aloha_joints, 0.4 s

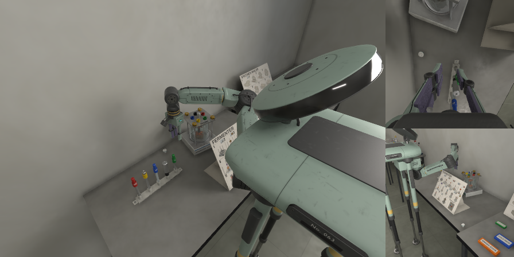R joints 56 112 -75 108 115 -97 138, 665 20 226, 0 0 -100, -99 -13 0, 32. Torso joints 613. Base. Camera 19 437 862, 61 -50 -61, -66 -75 -4
[0.979, 1.950, -1.305, 1.877, 2.009, -1.693, 2.416, 0.27, 0.613, 0.000, 0.000, 0.000]

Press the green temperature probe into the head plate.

[0.904, 1.919, -1.299, 2.022, 2.004, -1.650, 2.396, 0.27, 0.614, 0.000, 0.000, 0.000]
